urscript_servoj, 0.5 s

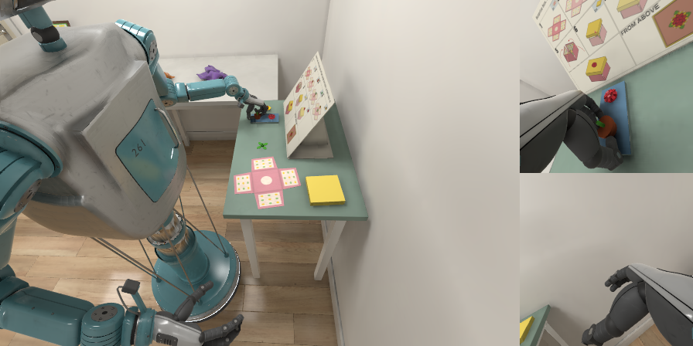R joints -40 14 21 126 71 -23 24, 331 -299 146, 58 70 -42, 77 -64 0, 85, tips 15 -3 124, 21 97 125, 4 97 125. L joints -18 31 28 93 29 -50 13, 324 570 9, 0 0 -100, -85 -53 0, 19, tips 16 -22 106, 17 -67 108, 6 -44 74. Torso joints 385. Base. Camera 456 -419 715, -10 66 -75, 100 8 -6
servoj([-0.7067, 0.2504, 0.3626, 2.2065, 1.2375, -0.4097, 0.4211]) # right
rq_move(30) # right
set_thumb([0.015, -0.003, 0.124]) # right
set_index([0.021, 0.097, 0.125]) # right
set_middle([0.004, 0.097, 0.125]) # right
servoj([-0.3070, 0.5477, 0.4865, 1.6259, 0.5069, -0.8792, 0.2340]) # left
rq_move(205) # left
set_thumb([0.016, -0.022, 0.106]) # left
set_index([0.017, -0.067, 0.108]) # left
set_middle([0.006, -0.044, 0.074]) # left
set_torso([0.385])
set_base([0.000, 0.000, 0.0000])

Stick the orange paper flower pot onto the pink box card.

rq_move(29) # right
set_middle([0.004, 0.096, 0.125]) # right
servoj([-0.3079, 0.5470, 0.4867, 1.6265, 0.5068, -0.8783, 0.2339]) # left
rq_move(252) # left
set_thumb([0.017, -0.027, 0.105]) # left
set_index([0.018, -0.062, 0.105]) # left
set_middle([0.006, -0.044, 0.068]) # left
